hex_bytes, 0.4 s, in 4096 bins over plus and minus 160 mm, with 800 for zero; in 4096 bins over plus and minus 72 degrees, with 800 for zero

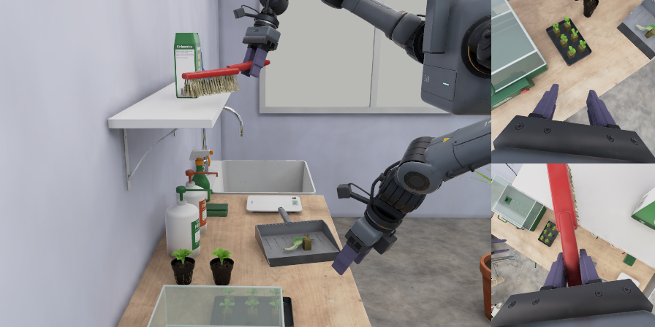R 13 104 1301, -31 92 -25, -62 0 78, 26. L 211 460 875, -36 87 34, 69 0 72, 54. Base. Camera 688, 0 27 96, 100 1 0

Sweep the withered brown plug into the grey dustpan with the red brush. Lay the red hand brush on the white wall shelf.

BE38DE9E07FC7F4805FEF8008008008008008006C7800800800
